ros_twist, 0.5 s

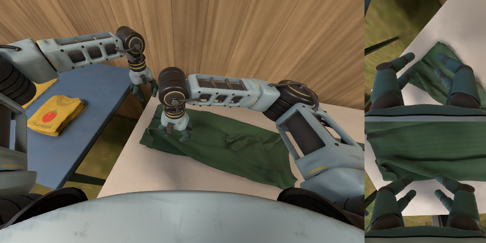R 329 24 126, -1 1 -100, -31 -95 -1, 40, tips 19 -28 131, 19 28 131, -19 28 131, -19 -28 131. L 526 164 128, -3 1 -100, 48 -88 -3, 40, tips 18 28 131, 19 -28 131, -19 -28 131, -19 28 131. Base. Head 0 58. Camera 123 1 539, 53 0 -85, 0 -100 0

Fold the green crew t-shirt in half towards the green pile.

right_twist: {linear: {x: 0.024, y: 0.137, z: -0.035}, angular: {x: -0.05, y: -0.01, z: 0.06}}
right_gripper: {position: 0.041}
right_thumb: {thumb_x: 0.000, thumb_y: 0.000, thumb_z: 0.000}
right_index: {index_x: 0.000, index_y: 0.000, index_z: 0.000}
right_middle: {middle_x: 0.000, middle_y: 0.000, middle_z: 0.000}
right_ring: {ring_x: 0.000, ring_y: 0.000, ring_z: 0.000}
left_twist: {linear: {x: 0.025, y: -0.030, z: -0.015}, angular: {x: -0.03, y: -0.03, z: -0.64}}
left_gripper: {position: 0.040}
left_thumb: {thumb_x: 0.000, thumb_y: 0.000, thumb_z: 0.000}
left_index: {index_x: 0.000, index_y: 0.000, index_z: 0.000}
left_middle: {middle_x: 0.000, middle_y: 0.000, middle_z: 0.000}
left_ring: {ring_x: 0.000, ring_y: 0.000, ring_z: 0.000}
cmd_vel: {linear: {x: 0.000, y: 0.000}, angular: {z: 0.000}}
head: {pan: 0.00, tilt: 0.00}
